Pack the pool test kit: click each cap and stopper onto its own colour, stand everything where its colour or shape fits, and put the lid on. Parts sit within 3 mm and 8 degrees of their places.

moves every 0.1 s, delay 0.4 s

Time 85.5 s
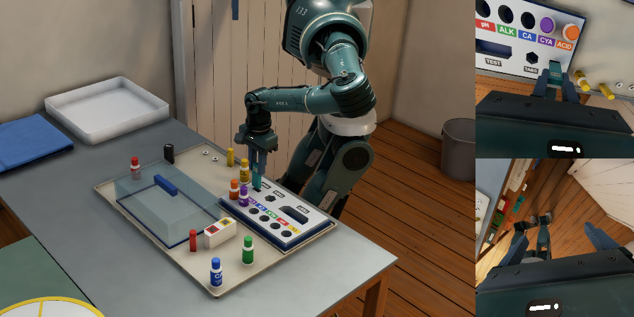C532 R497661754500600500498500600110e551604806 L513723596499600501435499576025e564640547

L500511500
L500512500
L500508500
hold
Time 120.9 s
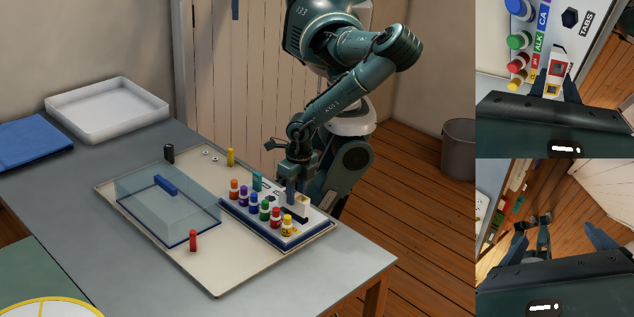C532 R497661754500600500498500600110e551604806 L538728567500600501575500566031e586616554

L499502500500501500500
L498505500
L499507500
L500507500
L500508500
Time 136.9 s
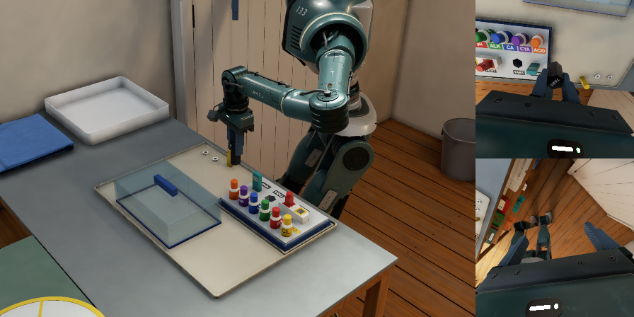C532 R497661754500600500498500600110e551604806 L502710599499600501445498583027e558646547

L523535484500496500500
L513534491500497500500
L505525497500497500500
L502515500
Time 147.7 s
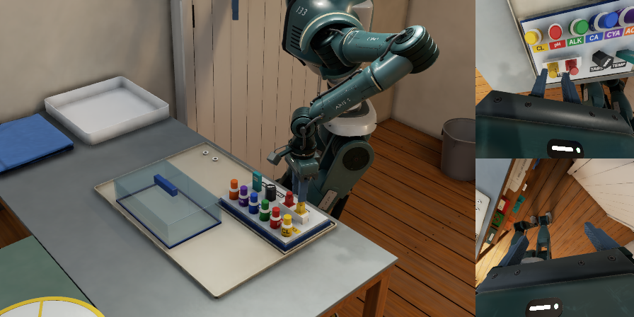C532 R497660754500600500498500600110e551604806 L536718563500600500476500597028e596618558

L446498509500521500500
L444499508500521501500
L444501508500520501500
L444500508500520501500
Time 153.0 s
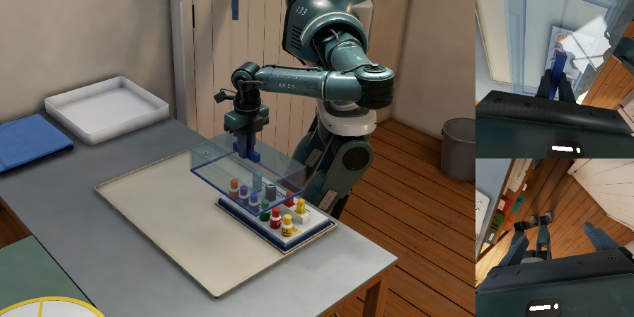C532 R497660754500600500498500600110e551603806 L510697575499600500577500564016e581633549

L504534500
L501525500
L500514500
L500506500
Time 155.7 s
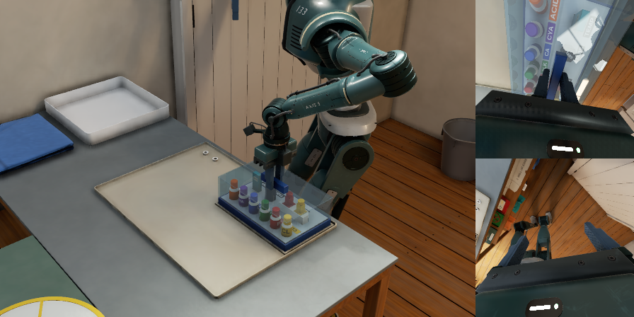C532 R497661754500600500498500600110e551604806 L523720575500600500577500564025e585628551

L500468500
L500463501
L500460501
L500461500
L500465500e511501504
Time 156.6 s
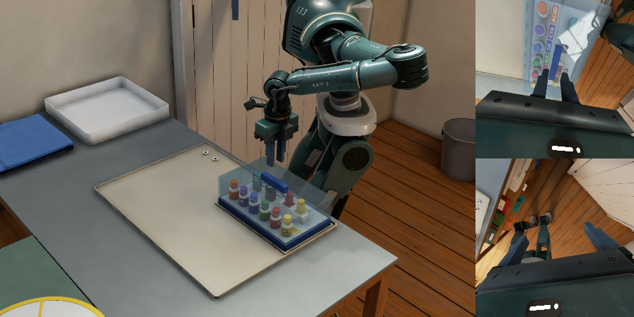C532 R497661754500600500498500600110e551604806 L523698575499600500577500564025e595626555

hold
hold
hold
hold
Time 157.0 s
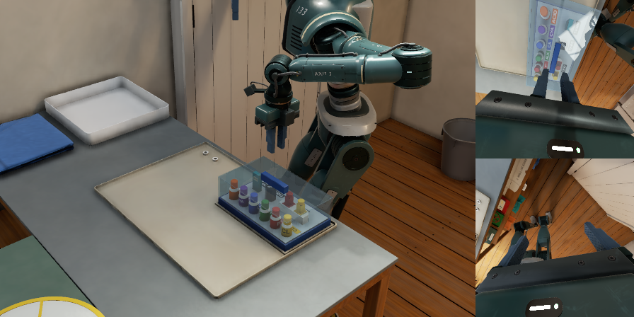C532 R497661754500600500498500600110e551604806 L523692575500600500577500564025e596626555

hold
hold
hold
hold
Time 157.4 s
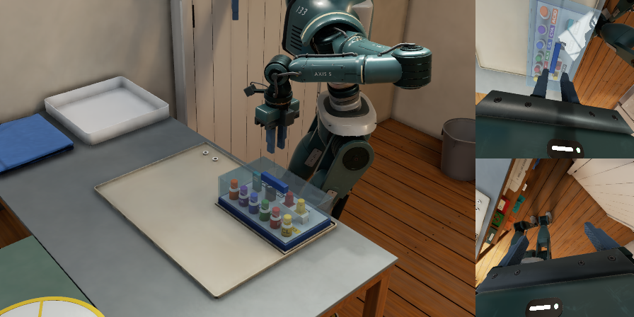C532 R497661754500600500498500600110e551604806 L523692575500600500577500564025e596626555

hold
hold
hold
hold
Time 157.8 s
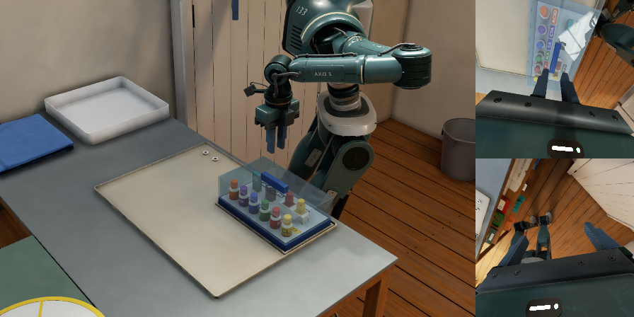C532 R497661754500600500498500600110e551604806 L523692575500600500577500564025e596626555

done
